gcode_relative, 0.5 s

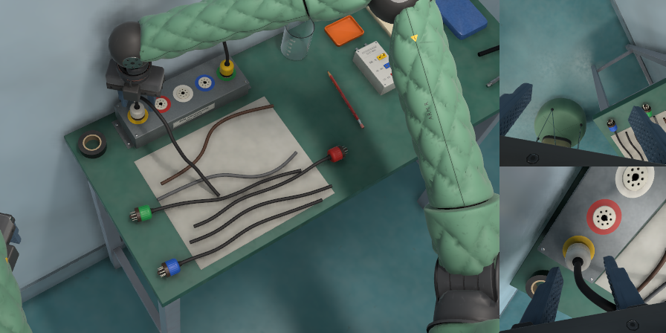R 802 -512 109, 0 0 -100, -100 -7 0, 47. L 875 -34 318, 0 0 -100, 0 -100 0, 110. Camera 504 235 1424, 2 -45 -89, -97 -22 9

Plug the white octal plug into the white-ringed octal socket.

T1 G91 G1 X3.2 Y-3.2 Z-34.9 A-0.2 B-0.2 C-3.2 S47.0
T2 G91 G1 X0.4 Y-0.2 Z-0.3
